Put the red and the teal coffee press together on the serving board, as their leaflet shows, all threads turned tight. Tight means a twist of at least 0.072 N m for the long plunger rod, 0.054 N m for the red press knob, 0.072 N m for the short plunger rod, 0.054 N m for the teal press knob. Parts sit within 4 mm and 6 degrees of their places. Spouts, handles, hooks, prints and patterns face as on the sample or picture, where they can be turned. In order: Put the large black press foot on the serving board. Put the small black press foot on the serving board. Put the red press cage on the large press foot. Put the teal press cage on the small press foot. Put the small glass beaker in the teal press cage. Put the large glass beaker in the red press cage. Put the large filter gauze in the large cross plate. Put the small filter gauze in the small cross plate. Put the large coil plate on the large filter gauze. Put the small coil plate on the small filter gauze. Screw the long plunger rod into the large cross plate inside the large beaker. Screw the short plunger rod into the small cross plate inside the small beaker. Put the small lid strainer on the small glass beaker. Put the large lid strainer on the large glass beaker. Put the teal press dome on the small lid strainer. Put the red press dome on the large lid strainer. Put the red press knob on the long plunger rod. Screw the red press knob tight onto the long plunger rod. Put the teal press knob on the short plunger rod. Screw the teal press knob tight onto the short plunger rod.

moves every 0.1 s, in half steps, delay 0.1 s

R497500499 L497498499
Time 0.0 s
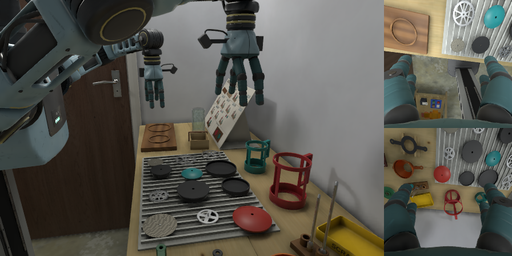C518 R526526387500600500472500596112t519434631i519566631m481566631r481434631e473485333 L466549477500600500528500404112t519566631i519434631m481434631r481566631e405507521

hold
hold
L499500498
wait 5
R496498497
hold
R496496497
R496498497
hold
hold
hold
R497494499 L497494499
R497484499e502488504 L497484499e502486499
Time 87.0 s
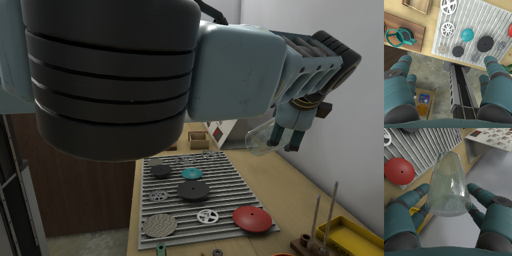C518 R550545378507569572532430564056t519465631i519537631m481538631r481463631e487504289 L486517466500600499543499410110t519563632i519437631m481437631r481563631e424478509

R437492561534508543500i502467491m502466491r502533491 L519520472457452487500t500499500i500503500m500503500r500497500
R436492562538508550500i502467491m502466491r502533491 L520518473453450489500t500488501i500518501m500518501r500482501
R439492560538506554500i502467491m502466491r502533491 L519516476452448492500t500496500i500504500m500504500r500496500
R441494559537504555500i502467491m502466491r502533491 L517516477450450495500t500500499
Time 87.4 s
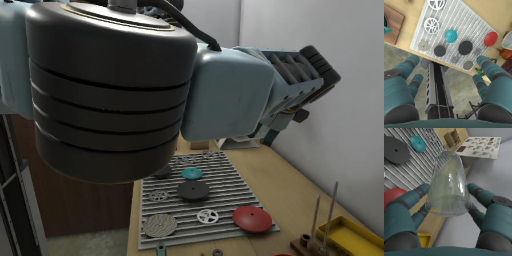C518 R541544388497556583551429550056t519465631i519537631m481538631r481463631e487508290 L489520461510597477564476427086t519552632i519449632m481449632r481551632e418482511

R443494558535502556500i502467491m502466491r502533491 L515516478447452499500t500503499
R441494559535498556500i502467491m502466491r502533491 L515516478445454500500
R437492561534496559500i502467491m502466491r502533491 L515518478445456503500
R436492562529494555500i502467491m502466491r502533491 L515518478445458507500
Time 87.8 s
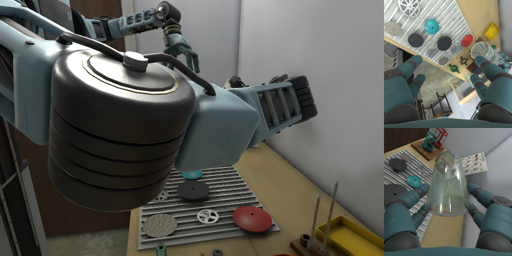C518 R530543399483534593574442535056t519465631i519537631m481538631r481463631e486516293 L493523456522586453581457459083t519550631i519451632m481451632r481549632e411486511

R441494559523492547500i502467491m502466491r502533491 L515518478442460511500
R454496545517494532500i502467491m502466491r502533491 L515518478440462512500
R472496524509496518500i502467491m502466491r502533491 L517518477440464514500
Ri502467491m502466491r502533491 L516518475441468516500
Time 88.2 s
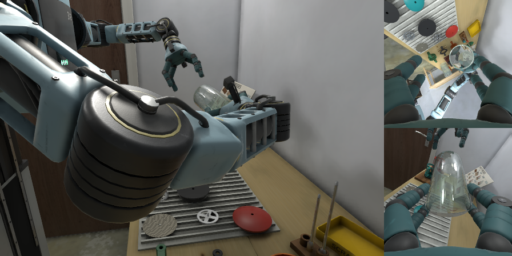C518 R520541409472513595587461531056t519465631i519537631m481538631r481463631e485523300 L496526452531568433589454495083t519550631i519450632m481450632r481550631e406489511

Rt499520496i502467491m502466491r502533490 L520518473440472519500
Ri502467491m502466491r502533490 L521522471438476520500
Ri502467491m502466491r502533491 L523524467437478522500
Ri502467491m502466491r502533491 L522522473449482519500
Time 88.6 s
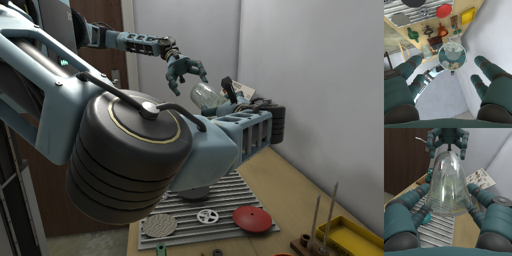C518 R519541410471511595588463531056t519465631i519537631m481539631r481463631e485524300 L500529448538544419591469526084t519550631i519450632m481450632r481550631e406491511

Ri502467491m502466491r502533491
Ri502467491m502466491r502533491
Ri502467491m502466491r502533491
Ri502467491m502466491r502533491
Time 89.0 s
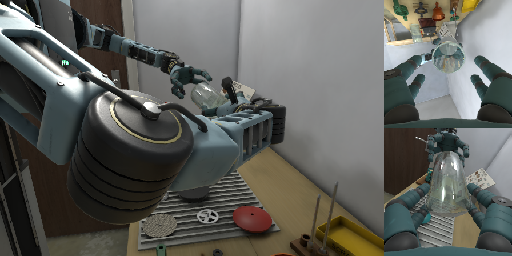C518 R519541410471511595588463531056t519465631i519537631m481539631r481463631e485524300 L503531444542528414591483538084t519550631i519450632m481450632r481550631e410492511

Ri502467491m502466491r502533491 L498498496
Ri502467491m502466491r502533491
Ri502467491m502466491r502533491
R499498498i502467491m502466491r502533491 L498498496
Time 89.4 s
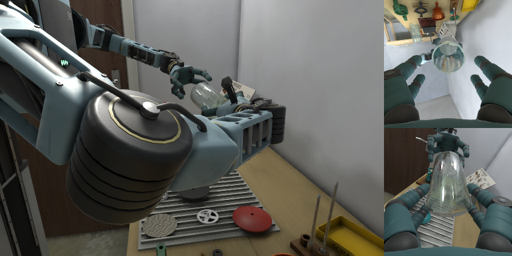C518 R519541410471511595588463531056t519465631i519537631m481539631r481463631e485524300 L503531444542528414591483538084t519550631i519450632m481450632r481550631e410492511

Ri502467491m502466491r502533491 L497498495
R498498496i502467491m502466491r502533491
Ri502467491m502466491r502533491 L498498496
Ri502467491m502466491r502533491
Ri502467491m502466491r502533491
Ri502467491m502466491r502533491
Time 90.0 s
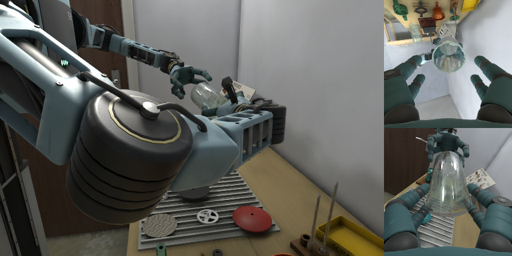C518 R519541410471511595588463531056t519465631i519537631m481539631r481463631e485524300 L503531444542528414591483538084t519550631i519450632m481450632r481550631e410492511

Ri502467491m502466491r502533491 L500500496
Ri502467491m502466491r502533491 L506506486496498497500
Ri502467491m502466491r502533491 L514514475494498497500
Ri502467491m502466491r502533491 L518516465
Ri502467491m502466491r502533491 L520516462496498497500e543500500
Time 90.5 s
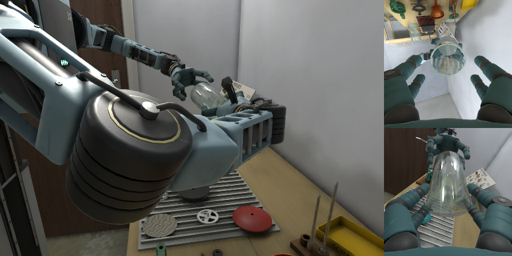C518 R519541410471511595588463531056t519465631i519537631m481539631r481463631e485524300 L505533441543526413590483539084t519550631i519450632m481450632r481550631e412492511

Ri502467491m502466491r502533491 L518512461499498498500e539498497
Ri502467491m502466491r502533491 L515510465e537500496
Ri502467491m502466491r502533491 L507506476e526500497
Ri502467491m502466491r502533491
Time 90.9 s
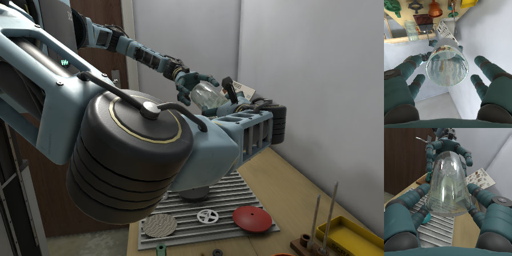C518 R519541410471511595588463531056t519465631i519537631m481539631r481463631e485524300 L508535435543524413590483540084t519550631i519450632m481450632r481550631e419492511

Ri502467491m502466491r502533491
Ri503467491m502466491r502533491
Ri503467491m502466491r502533491
Ri503467491m503466491r503533491
Ri503467491m503466491r503533491
Ri503467491m503466491r503533491
Ri503467491m503466491r503533491
Ri503467491m503466491r503533491
Ri503467491m503466491r503533491
Ri503467491m503466491r503533491
Ri503467491m503466491r503533491
Ri503467491m503466491r503533491
Ri503467491m503466491r503533491
Ri503467491m503466491r503533491 Lt500495500i500504500m500504500r500496500
Ri503467491m503466491r503533491
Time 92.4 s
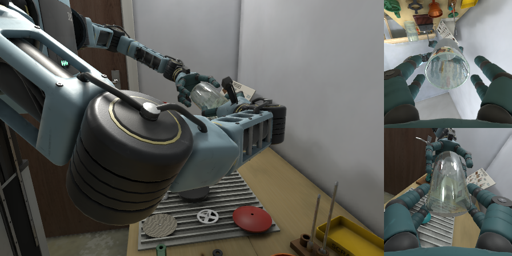C518 R519541410471511595588463531056t519465631i519537631m481539631r481463631e485524300 L509535434543525413590483540083t519550631i519450632m481450632r481550631e420492511

Ri503467491m503466491r503533491 Lt500495500
Ri503467491m503466491r503533491 Lt500495500i500504500m500504500r500496500
Ri503467491m503466491r503533491 Lt500495500i500504500m500504500r500496500
Ri503467491m503466491r503533491 Lt500495500i500504500m500504500r500496500
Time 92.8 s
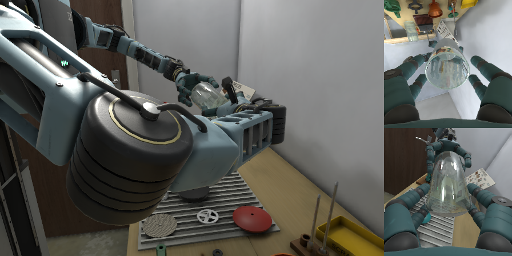C518 R519541410471511595588463531056t519465631i519537631m481539631r481463631e485524300 L509535434543525413590483540072t519543631i519455631m481455631r481545631e420492511

Ri503467491m503466491r503533491 Lt500495500i500504500m500504500r500496500
Ri503467491m503466491r503533491 Lt500495500i500504500m500504500r500496500
Ri503467491m503466491r503533491 Lt500495500i500504500m500504500r500496500
Ri503467491m503466491r503533491 Lt500495500i500504500m500504500r500496500
Ri503467491m503466491r503533491 Lt500501500i500504500m500499500r500496500
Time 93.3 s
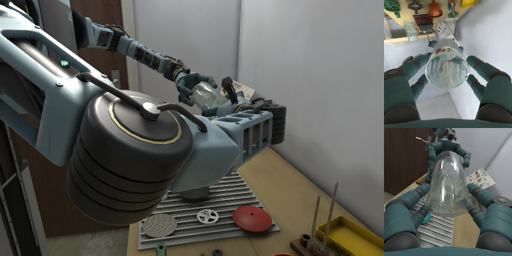C518 R519541410471511595588463531056t519465631i519537631m481539631r481463631e485524300 L509535434544525413590483540060t519537631i519460631m481459631r481540631e420492511

Ri503467491m503466491r503533491 Lt500501500i500499500r500495500
Ri503467491m503466491r503533491
Ri503467491m503466490r503533490 Lt500489499i500516498m500516499r500485498
Ri503467491m503466490r503533490 Lt500478495i500533492m500533493r500469492
Ri503467491m503466491r503533491 Lt500471491i500545484m500545485r500457483
Ri503467491m503466491r503533491
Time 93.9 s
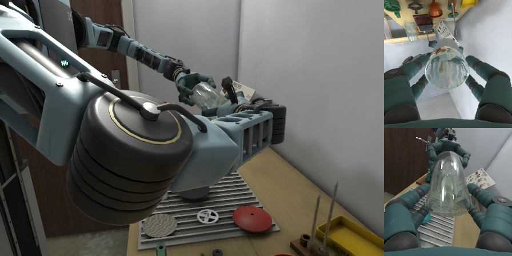C518 R519541410471511595588463531056t519465631i519537631m481538631r481463631e485524300 L509535434543525413590483540055t519534631i519463631m481461631r481535631e420492511

Ri503467491m503466491r503533491
Ri503467491m503466491r503533491
Ri503467491m503466491r503533491
Ri503467491m503466491r503533491
Ri503467491m503466491r503533491
R499500498t499515497i502475494m502474494r502525494
Rt500505499i501491499m501491499r501509499
Rt500499500i500501500m500501500r500499500
Rt500497500i500503500m500503500r500497500
Rt500496500i500505500m500505500r500496500
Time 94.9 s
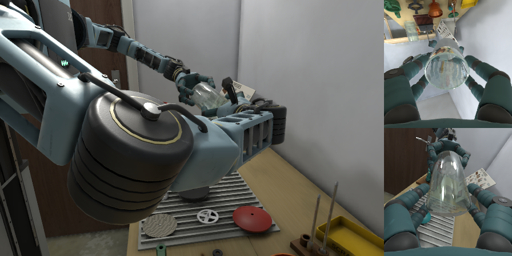C518 R519541410471511595588463531060t519463631i519539631m481540631r481461631e485524300 L509535434543525413590483540054t519533630i519463631m481461631r481534631e420492511

Rt500486500i500513500m500513500r500487500
Ri500510500m500511500r500487500
Rt500492500m500505500r500493500
Rt499499500i500502500
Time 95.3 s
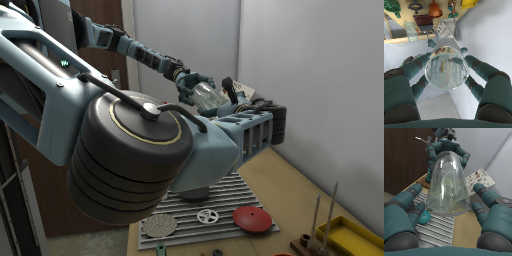C518 R519541410471511595588463531083t519450631i519549631m481551631r481450631e485524300 L509535434543525413590483540054t519533630i519463631m481461631r481534631e420492511

Rr500501500
Rm500499500
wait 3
R498498496 L495496503
R505502484 L485490524
R512506468 L475484543
R518512454 L476486540
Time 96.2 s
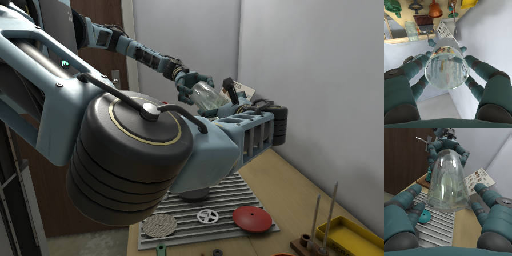C518 R520541409471511595588463531084t518450631i519550631m481550631r481450631e485524300 L508535437544525413590483540054t519533630i519463631m481461631r481534631e419492511

R521512450
R516510462
hold
hold
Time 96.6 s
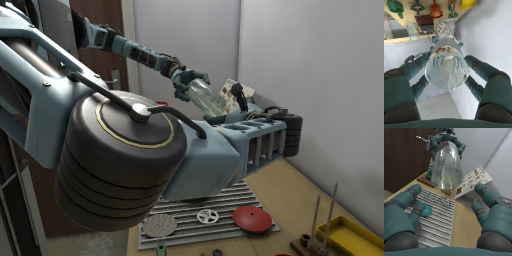C518 R523543402471511595588463531084t518450631i519550631m481550631r481450631e484524298 L505533441544525413590483540054t519533630i519463631m481461631r481534631e413492511

hold
hold
L497496499
hold
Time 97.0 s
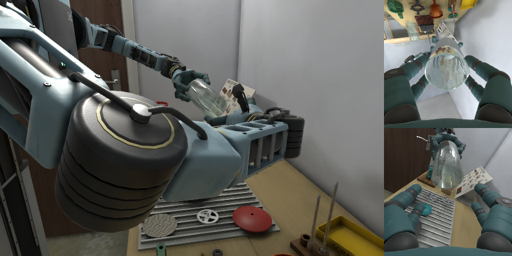C518 R523544402471511595588463531084t518450631i519550631m481550631r481450631e484524298 L505534441543525413590483540054t519533630i519463631m481461631r481534631e414492511

R499494498493498488500 L490498515506500499500t499474493i501543485m501543485r501459484
R497484499485496467500 L474500541518502499500i501543485m501543485r501459484
R497476499475492450500 L459502567532506501500i501543485m501543485r501459484
R496474500471488441500 L449504587547508502500i501543485m501543485r501459484
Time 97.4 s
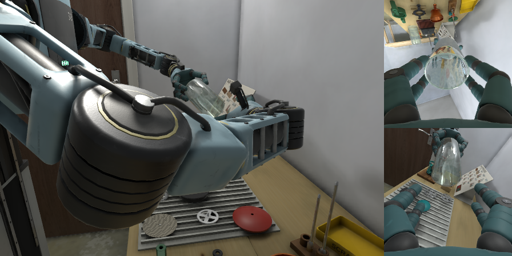C518 R524543402472519594583455534084t518450631i519550631m481550631r481450631e485522297 L503534445543530415590480539054t519533630i519463631m481461631r481534631e411492511

R497476499468482440500 L445504593556512502500i501543485m501543485r501459484
R497476499468480440500 L449504591558514503500i501543485m501543485r501459484
R499478498468476440500 L452504587559514505500i501543485m501543485r501459484
R499480498467472443500 L454504584560516506500i501543485m501543485r501459484
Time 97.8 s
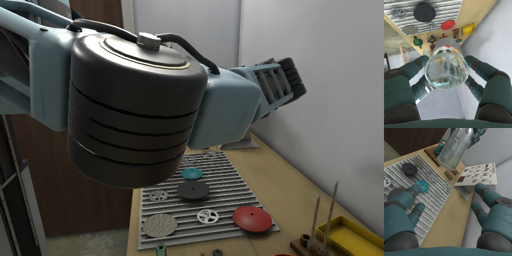C518 R523539402474546585558437551084t518450631i519550631m481550631r481450631e489512295 L494535461537556426593471524054t519533630i519463631m481461631r481534631e399492510

R497480499466470446500 L455504581561518508500i502543485m502543485r501459484
R496480502465466448500 L457504580559520509500i502543485m502543485r502459484
R498480501464464449500 L456504578558522510500i502543485m502543485r502459484
R498480501463462452500 L456504578557522513500i502543485m502543485r502459484
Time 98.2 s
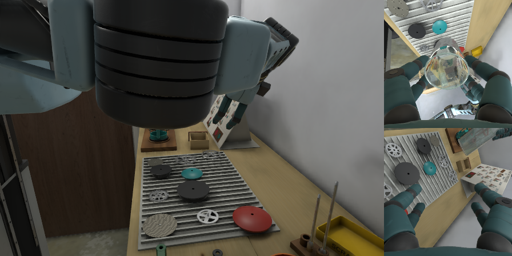C518 R523537402479569569525436572084t518450631i519550631m481550631r481450631e493502298 L486537476527580447596471503054t519533630i519463631m481461631r481534631e395491509

R498480501462460455500 L454504579555524514500i502543484m502543484r502459484
R498480501462456459500 L453504582554524516500i502543484m502543484r502459484
R496482502461454462500 L451504586552526517500i502543485m502543485r502459484
R496482502460452464500 L449506591553526519500i502543485m502543485r502459484e499502498
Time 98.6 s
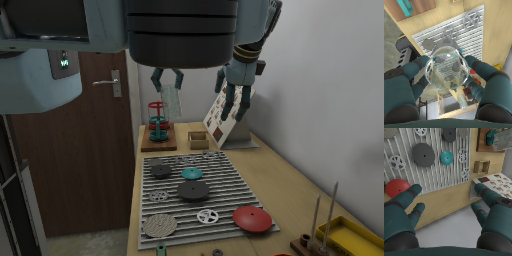C518 R524534402485587546489452587084t518450631i519550631m481550631r481450631e497493306 L478538491514595473596481482054t519533630i519463631m481462631r481535631e394491509

R496482502460452467500 L451512586546524518500i502543485m502543485r502459484e495506496
R496480502459450470500 L457518573535518515500i502543484m502543485r502459484
R496478502457450475500 L469518548524512510500i502543484m502543485r502459484
R496476500456450478500 L482512526i502543485m502543485r502459484
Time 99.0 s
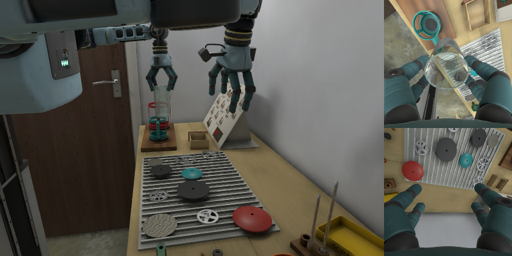C518 R523531402494598521456479587084t518450631i519550631m481550631r481450631e500485317 L470541506502600496594497467054t519533630i519463631m481462631r481535631e393491509

R496480500464458483500 Li502543485m502543485r502459484
R497488499477474492500 Li502543485m502543485r502459484
Li502543485m502543485r502459484
R498498496497498499500 L499496494501500502500i502543485m502543485r502459484
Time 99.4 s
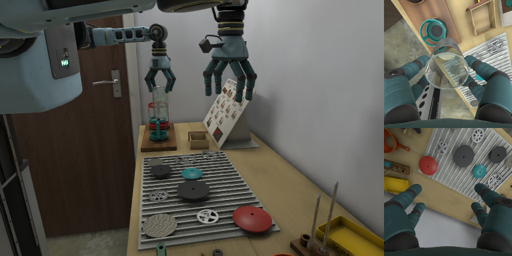C518 R523528402500600500436499577084t518450631i519550631m481550631r481450631e500479328 L469543508500600500594499465054t519533630i519463631m481462631r481535631e392491509

Li502543485m502543485r502459484
R498498496 L498498496i502543485m502543485r502459484
L496498502i502543485m502543485r502459484
L488502516i502543484m502543484r502459484
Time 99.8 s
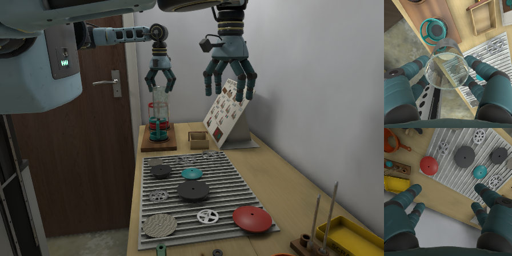C518 R523528402500600500436500577084t518450631i519550631m481550631r481450631e500479329 L469543508500600500594500465054t519533630i519463631m481462631r481535631e392491509

L482504530502500499500i502543484m502543484r502459484
L478506539i502543485m502543485r502459484
L478506539501500497500i502543485m502543485r502459484
L479506536i502543485m502543485r502459484
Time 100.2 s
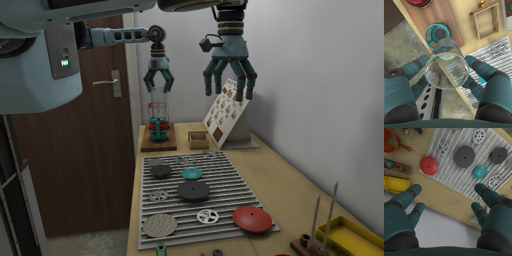C518 R523528402500600500436500577084t518450631i519550631m481550631r481450631e500479329 L466544513500600500594500465054t519533630i519463631m481462631r481535631e390491508

L480506531i502543484m502543484r502459484
L483506527i502543484m502543484r502459484
L486508521i502543484m503543485r502459484
L489508517i503543484m503543485r503459484
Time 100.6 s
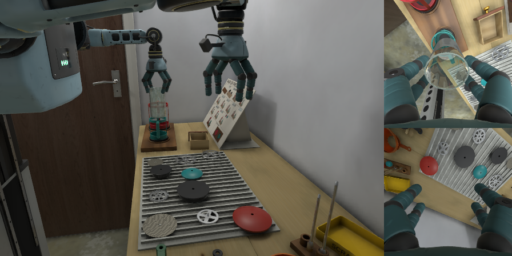C518 R523528402500600500436500577084t518450631i519550631m481550631r481450631e500479329 L463545519501600500594499465054t519533630i519463631m481462631r481535631e387492507

L491506514i503543485m503543485r503459484
L493506508i503543484m503543484r503459484
L493508504i503543484m503543484r503459484
L496512500i503543484m503543485r503459484
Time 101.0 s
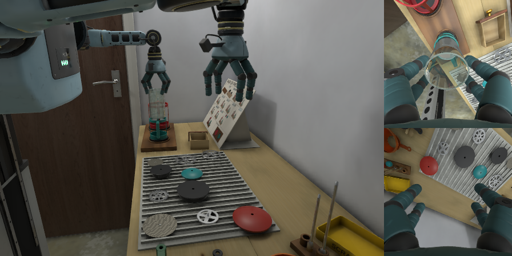C518 R523528402500600500436500577084t518450631i519550631m481550631r481450631e500479329 L462547522501600500594499465054t519533630i519463631m481462631r481535631e386492507

L497518499i503543484m503543485r503459484
L499522498i503543484m503543484r503459484
L496522497i503543484m503543484r503459484e504508500
L496516497i503543485m503543485r503459484
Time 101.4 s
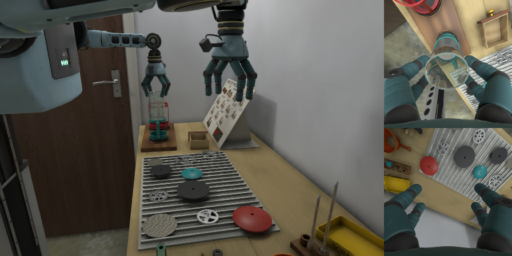C518 R523528402500600500436500577084t518450631i519550631m481550631r481450631e500479329 L462550522501600500594499465054t519533630i519463631m481462631r481535631e386491507

Li503543485m503543485r503459484
Li503543485m503543485r503459484
Li503543485m503543485r503459484
Li503543484m503543484r503459484
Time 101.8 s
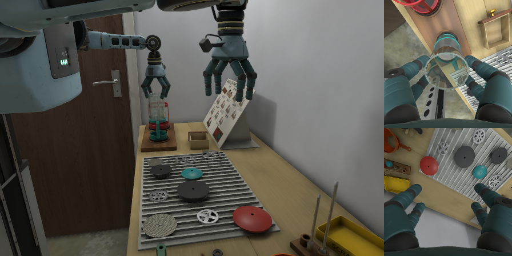C518 R523528402500600500436500577084t518450631i519550631m481550631r481450631e500478329 L462552522501600500594499465054t519533630i519463631m481462631r481535631e386492507

Li503543484m503543484r503459484
L498512496i503543485m503543485r503459484
L498530496i503543485m503543485r503459484
L498548496i503543484m503543484r503459484
L497556499i503543484m503543484r503459484
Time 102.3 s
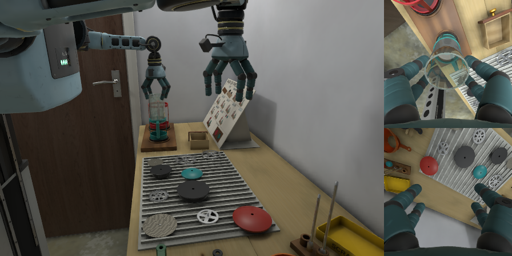C518 R523528402500600500436500577084t518450631i519550631m481550631r481450631e500478329 L462554522501600500594499465054t519533630i519463631m481462631r481535631e386492507

L497560499t498474493i503543484m503543484r503459484
L497560499i503543484m503543484r503459484
L498560496i503543485m503543485r503459484
L498562496i503543485m503543485r503459484
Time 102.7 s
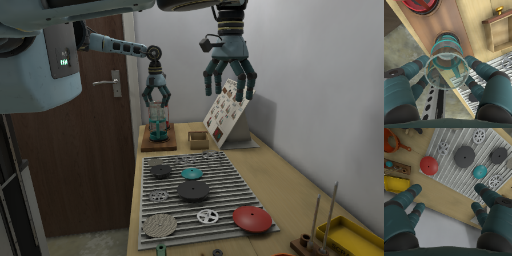C518 R523528402500600500436500577084t518450631i519550631m481550631r481450631e500478329 L462563522501600500594499465054t519533630i519463631m481462631r481535631e388492507

L498554496i503543484m503543484r503459484
L496540497i503543484m503543484r503459484
L496528497i503543484m503543484r503459484
L498522496i503543484m503543484r503459484
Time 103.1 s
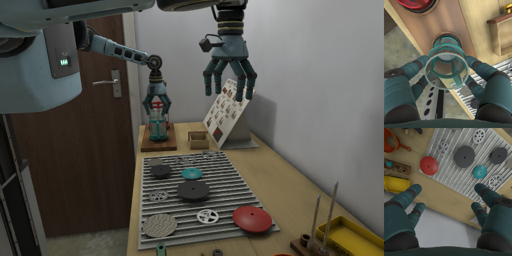C518 R523528402500600500436500577084t518450631i519550631m481550631r481450631e500478329 L462572522501600500594499465054t519533630i519463631m481461631r481534631e390492508

L498520496i503543484m503543485r503459484
L498520496i503543485m503543485r503459485
L498522496i503543485m503543485r503459485
Lt500473492m500543486
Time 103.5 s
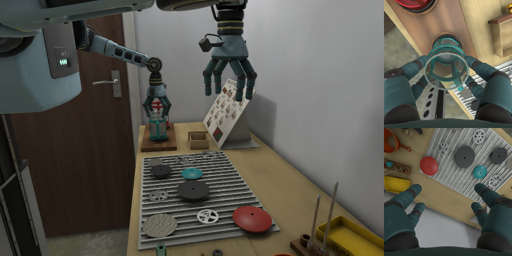C518 R523528402500600500436500577084t518450631i519550631m481550631r481450631e500478329 L462574522501600500594499465054t519533630i519463631m481461631r481534631e391492508

L496522497
hold
hold
L496510497t499480495i500534491m500534492r500468491
L496500497t500493499i500512499m500512499r500489498
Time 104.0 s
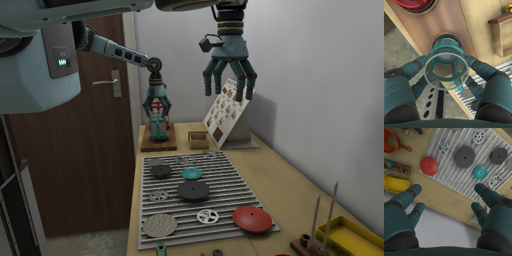C518 R523528401500600500436500577084t518450631i519550631m481550631r481450631e500479329 L462574522501600501594499465054t519533630i519462631m481461631r481534631e392492508

L496500497500500500500t500501500i500499500m500499500r500501500
L496500497t500503500i500497500m500497500r500503500
Lt500504500i500496500m500495500r500504500
Lt499512500i500490500m500490500r500511500
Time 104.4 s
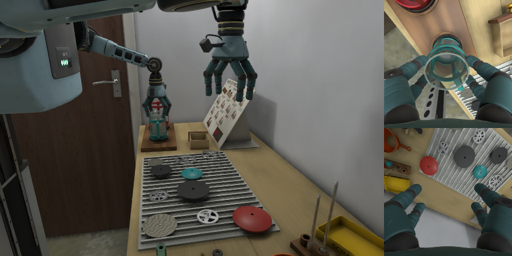C518 R523528402500600500436500577084t518450631i519550631m481550631r481450631e500479329 L462574522501600500594499465060t520536630i519460631m481458631r481537631e391492508

Lt499513501i500492500m500493500r500511500
Lt499507501i500497500m500499500r500506500
Lt500501500i500501500
Lt500498500r500499500
hold
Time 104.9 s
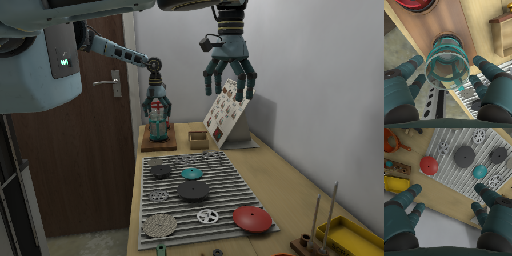C518 R523528402500600500436500577084t518450631i519550631m481550631r481450631e500478329 L462574522501600500594499465077t519546631i519453631m481453631r481546631e391492508

R498500492t500494500i500506500m500506500r500494500 L499492498
R494506467500504500500t500487500i500513500m500513500r500487500 L499466498e491508496
R488512436500510500500 L499436498
R484518402500518500500 L498420496499498503500
R482522382500522500500 L499422494
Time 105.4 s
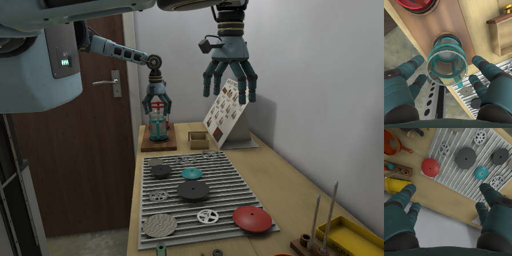C518 R523529398500600500438500578105t518439631i519560631m481560631r481440631e500479324 L462569522501600500594499465076t519546631i519454631m481454631r481546631e389492507

R479524373500526500500 L498446496
R478526371500530500500 L499472498
R478526371498532501500
R480526370499534503500
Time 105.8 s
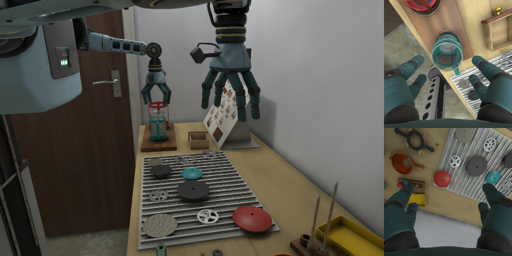C518 R520533377501600500450500587110t518437631i519563631m481563631r481437631e496481304 L462559522500600500594500466076t519546631i519454631m481454631r481546631e387492507

R479526368499536503500
R478526366499536503500
R478526366498538501500
R479526368498538501500
